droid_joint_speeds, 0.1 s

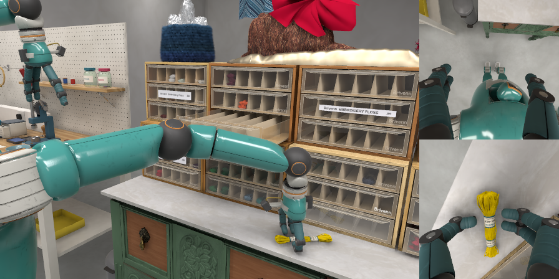R joints 104 29 126 54 83 74 82, 573 -528 923, 17 3 -98, 78 60 15, 38, tips 0 -28 129, 12 27 130, -12 27 130. L joints 155 64 -91 107 -42 95 -15, 299 90 1282, 13 0 -99, 0 -100 0, 126, tips 0 75 145, 12 -74 147, -12 -74 147. Torso joints 473. Camera -201 -775 1391, 81 54 -24, 56 -83 1

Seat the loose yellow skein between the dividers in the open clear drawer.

[0.05, -0.01, -0.02, 0.04, -0.02, 0.03, -0.01, 0.70, 0.000, 0.000, 0.000, 0.000, 0.000, 0.000, 0.000, 0.000, 0.000, 0.01, 0.01, 0.00, 0.01, 0.00, 0.00, 0.01, 0.00, 0.000, 0.000, 0.000, 0.000, 0.000, 0.000, 0.000, 0.000, 0.000, 0.000]
